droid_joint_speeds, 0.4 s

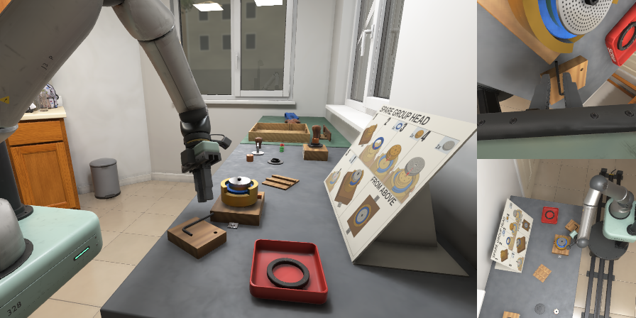R joints -21 37 45 114 -54 75 43, 355 277 66, 26 -49 -83, 74 -45 50, 18. Torso joints 449. Base. Camera 541 -276 326, -18 94 -28, 98 19 0

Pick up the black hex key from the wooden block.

[0.04, 0.04, -0.07, 0.11, -0.14, -0.16, 0.05, 0.84, 0.000, 0.000, 0.000, 0.000]
